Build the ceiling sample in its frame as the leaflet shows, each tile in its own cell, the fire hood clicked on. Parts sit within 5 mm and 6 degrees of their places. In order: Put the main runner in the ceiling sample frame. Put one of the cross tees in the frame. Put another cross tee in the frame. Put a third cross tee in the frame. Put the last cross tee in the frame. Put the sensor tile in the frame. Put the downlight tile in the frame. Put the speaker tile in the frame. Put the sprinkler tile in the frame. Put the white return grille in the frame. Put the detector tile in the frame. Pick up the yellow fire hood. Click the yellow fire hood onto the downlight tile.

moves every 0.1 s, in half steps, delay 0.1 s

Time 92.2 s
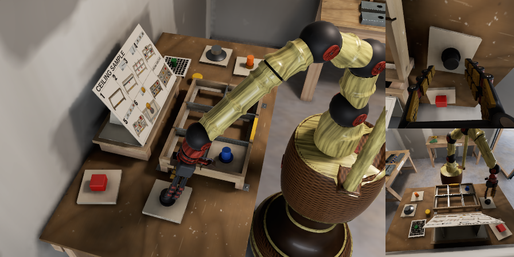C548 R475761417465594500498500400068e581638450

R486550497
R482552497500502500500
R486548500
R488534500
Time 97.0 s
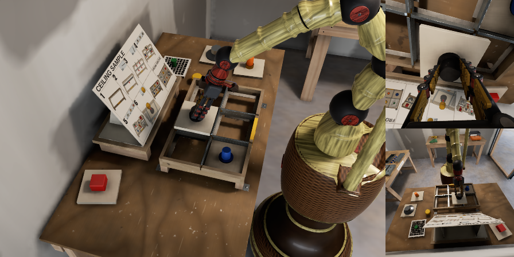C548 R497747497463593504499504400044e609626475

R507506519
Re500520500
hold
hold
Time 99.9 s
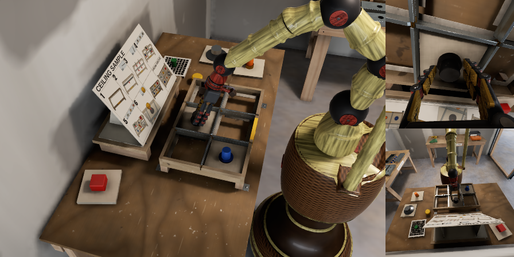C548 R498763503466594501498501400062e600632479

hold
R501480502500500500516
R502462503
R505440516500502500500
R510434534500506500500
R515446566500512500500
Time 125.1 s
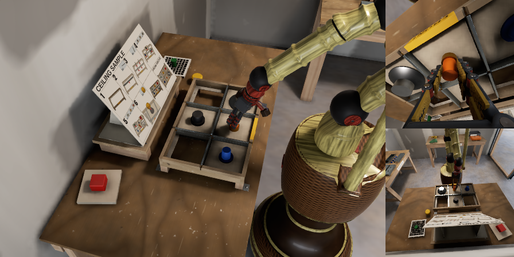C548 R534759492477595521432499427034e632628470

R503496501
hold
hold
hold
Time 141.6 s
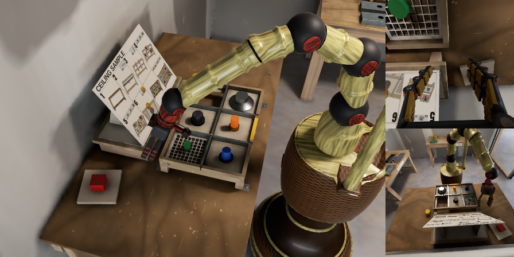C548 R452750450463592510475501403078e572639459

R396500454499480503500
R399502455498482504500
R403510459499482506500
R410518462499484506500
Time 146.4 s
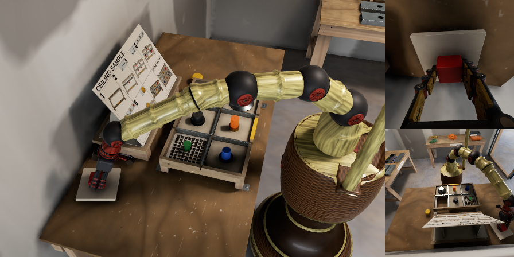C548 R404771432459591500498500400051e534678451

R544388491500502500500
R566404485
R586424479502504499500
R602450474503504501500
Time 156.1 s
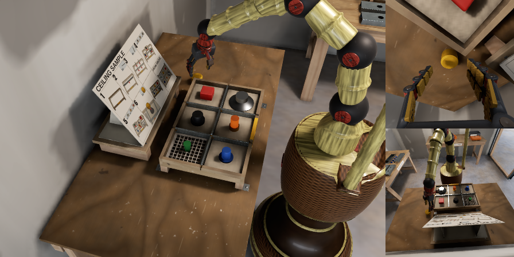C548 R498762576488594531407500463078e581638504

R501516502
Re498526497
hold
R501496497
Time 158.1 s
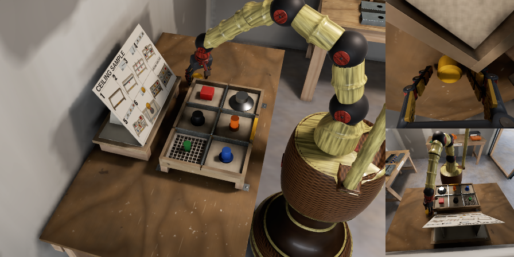C548 R496780582487594531407500464078e573651511

hold
R502494499500500500460
R501496497500500500460
R501496497500500500460
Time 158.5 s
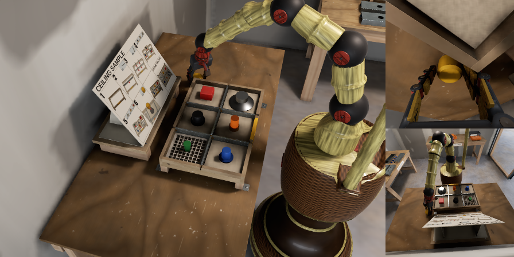C548 R496780582487594531407500464057e573651511

R501498497500500500460
R502498499500500500490
R502498499500500500490
R502498499500500500490
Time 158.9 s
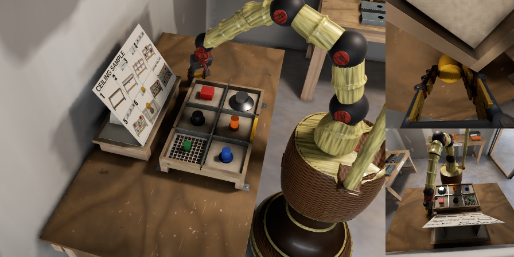C548 R496780582487594531407500464052e573651511

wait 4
R502482499
R502464499
R501434497
R505416492500500500500
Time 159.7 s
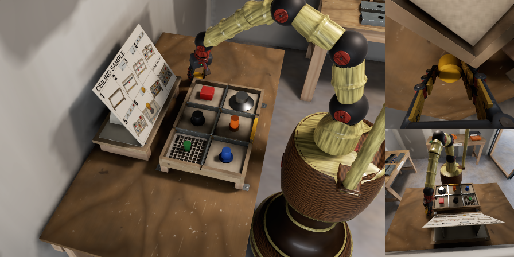C548 R496777582487594531407499463052e574649511

R503400482500494500500
R503398467500490500500
R502406447502484499500
R504420427502476499500
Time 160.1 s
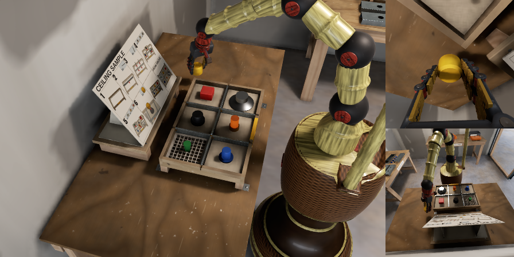C548 R496759579486594531408499460052e581640505

R504440408499470498500
R504460398497466499500
R505480391497464499500
R506492390499464498500
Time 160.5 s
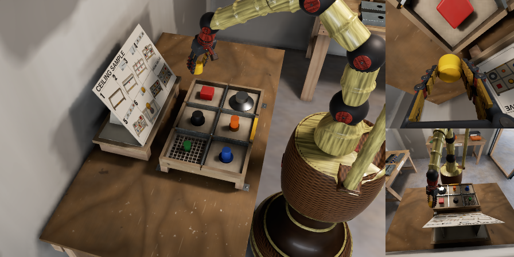C548 R496746562480594529418500443052e590631494

R505498388499464498500
R505498388497462499500
R506500390497462499500
R506500390497462499500
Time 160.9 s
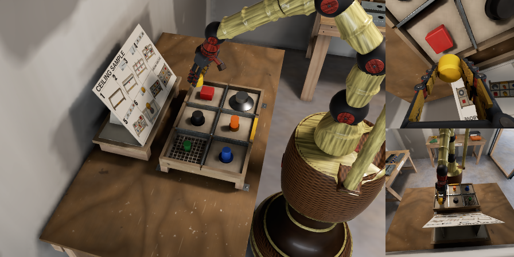C548 R497745539474594523435501424052e597627485

R506500393497464499500
R506502397498464501500
R506506404497466499500
R505508414497470499500
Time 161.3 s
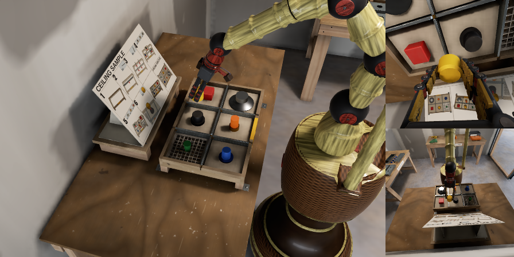C548 R497746517469594516456501410052e603624479

R504510439497478499500
R504512462498486501500
R504508483
hold
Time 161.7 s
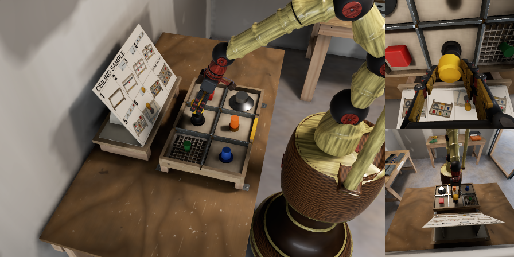C548 R498748504467594510471500404052e605624476

hold
hold
hold
R502504499
R502512499
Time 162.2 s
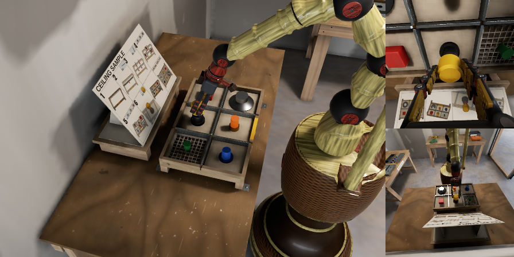C548 R498749503467594510472500404052e605624476

R502518499
R503522501
R503524501
R501526502500500500500
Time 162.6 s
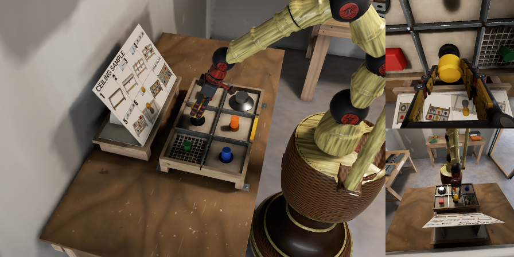C548 R497753503467594510472500404052e602625476

R503526501
R503526501
R503520501
R503514501
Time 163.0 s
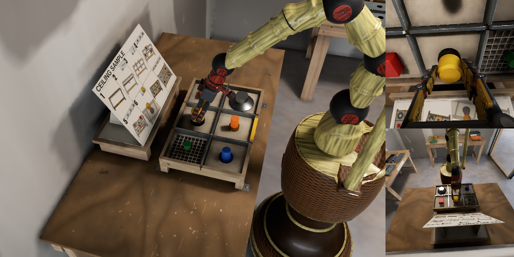C548 R497759503467594510472500404052e599627477

hold
hold
R501508502
R501514502
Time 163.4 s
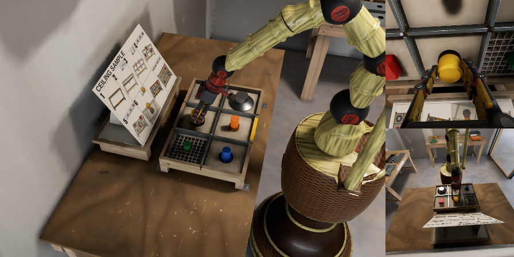C548 R497760503467594510472500404052e598627477

R499520503
R499524503
Re489524502
hold
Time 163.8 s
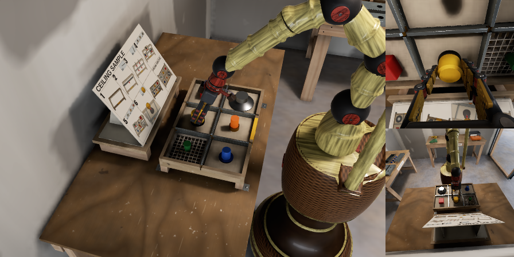C548 R497761503467594510472500404052e597628478

R499514503
R501504502e502508499
R501494502e506504499
R504486502e506500499
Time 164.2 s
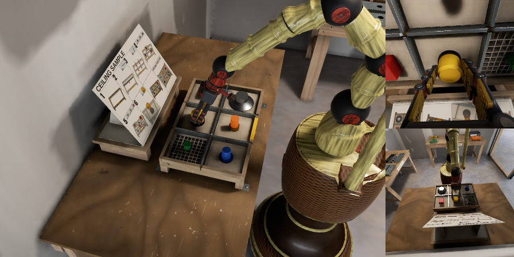C548 R497761503467594510472500404052e598629477

Re503496501
hold
hold
R503492501
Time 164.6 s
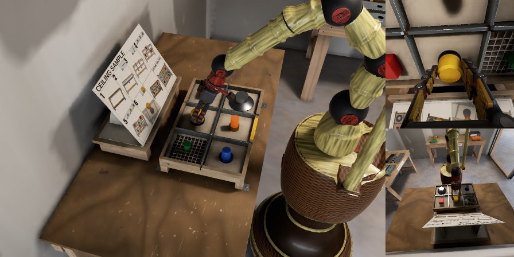C548 R497760503467594510472500404052e600629477

hold
hold
R504500502
R506504501
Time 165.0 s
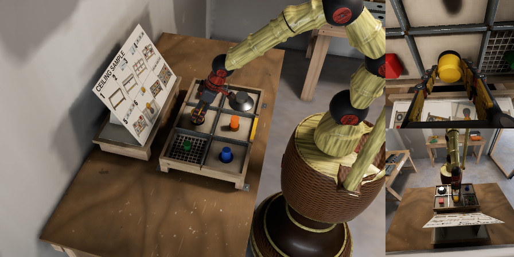C548 R497759503467594510472500404052e600628477

hold
hold
hold
R503496501500500500520
hold
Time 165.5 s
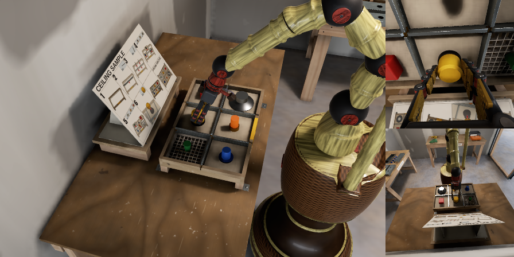C548 R498760503467594510472500404052e600629477

hold
hold
hold
hold
hold
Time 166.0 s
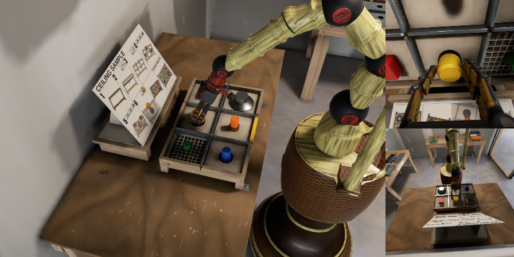C548 R498760503467594510472500404066e600629477

hold
hold
R501486502
R501472502
R504446502
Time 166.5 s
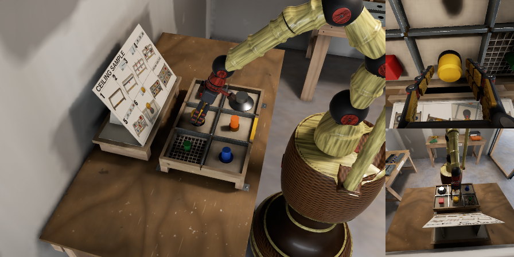C548 R498760503467594510472500404072e600628477

R506424501
R519408497
R541406491
R568420484
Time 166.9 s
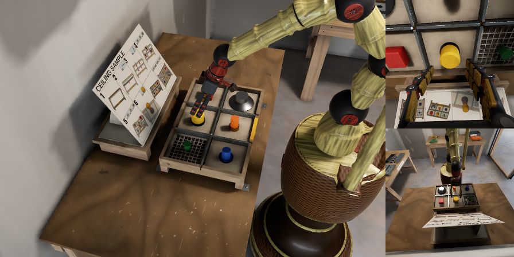C548 R499746503467594510472500404072e608624475

R588442478
R596460475
R592472478
R574480482
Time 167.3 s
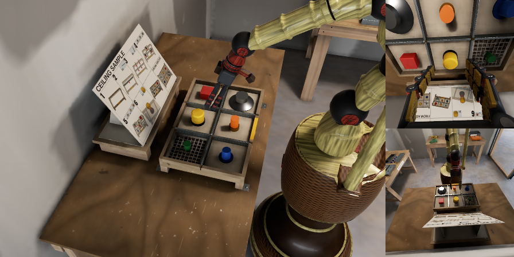C548 R515733498466594510472500404072e629620470

R554488488
R531492493
hold
hold
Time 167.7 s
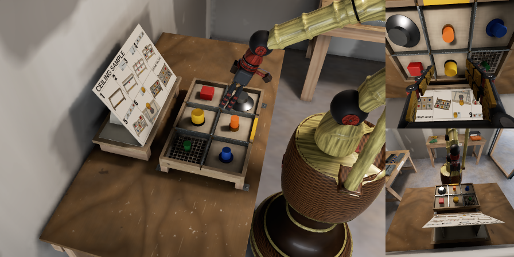C548 R526730495467594510472500404072e641620467

hold
hold
hold
R505498504
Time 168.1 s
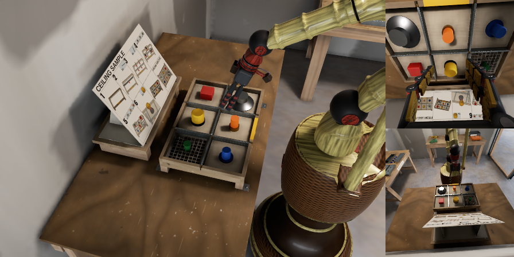C548 R526730495467594510472500404072e641620467

R505498504
hold
hold
hold
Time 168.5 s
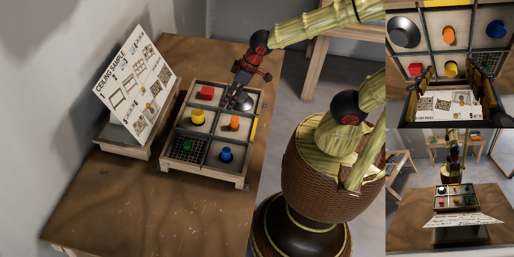C548 R527730495467594510472500404072e641620467

hold
hold
hold
hold
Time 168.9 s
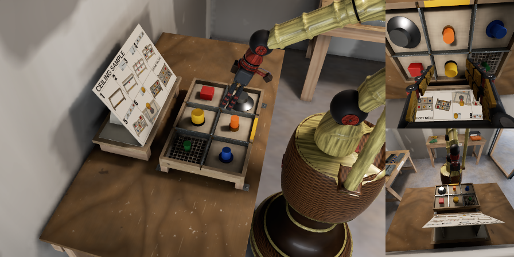C548 R527730495467594510472500404072e641620467

hold
hold
hold
hold
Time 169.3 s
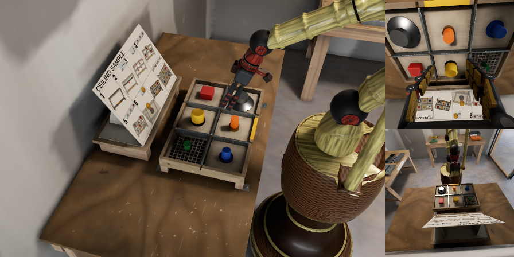C548 R527730495467594510472500404072e641620467

done
